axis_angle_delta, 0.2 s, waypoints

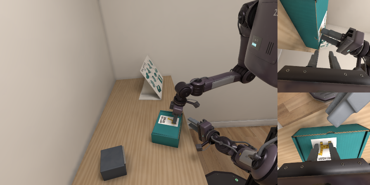R 399 -136 905, 18 -3 -98, 18 98 0, 30. L 315 -94 923, 56 -82 -13, 17 -3 98, 30. Base. Camera 435 541 1494, 20 -84 -50, -98 -17 -11

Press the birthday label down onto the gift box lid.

right position: 0.0 0.1 -0.9; rotation: 0.34 0.91 -0.26 0.2
left position: 0.2 0.0 -0.1; rotation: 0.00 0.98 0.18 0.1
base: 0.0 0.0 0.0
